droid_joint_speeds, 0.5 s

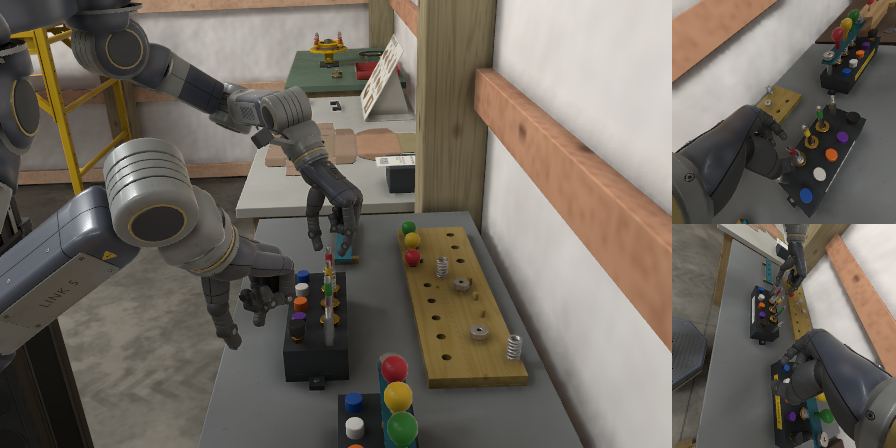R joints 85 48 -62 111 85 -101 -46, 363 -294 213, 0 0 -100, 47 88 0, 17, tips 15 24 124, 15 69 125, 7 43 74, -10 40 66, -21 39 59. L joints 44 57 -90 107 49 -61 37, 448 23 145, -12 -21 -97, -87 49 0, 16, tips 15 -25 124, 15 -69 125, 6 -43 73, -10 -40 64, -21 -39 59. Torso joints 677. Base. Camera 482 -848 598, -2 90 -43, 100 1 -4

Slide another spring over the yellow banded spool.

[0.00, 0.00, 0.00, 0.00, 0.00, 0.00, 0.00, 0.82, 0.000, 0.000, 0.000, 0.000, 0.000, 0.000, 0.000, 0.000, 0.000, 0.000, 0.000, 0.000, 0.000, 0.000, 0.000, -0.05, 0.16, 0.21, -0.51, 0.46, 0.12, -0.53, 0.81, 0.000, 0.000, 0.000, 0.000, 0.000, 0.000, 0.000, 0.000, 0.000, 0.000, 0.000, 0.003, 0.000, 0.000, 0.000, -0.002, 0.000, 0.000, 0.000]
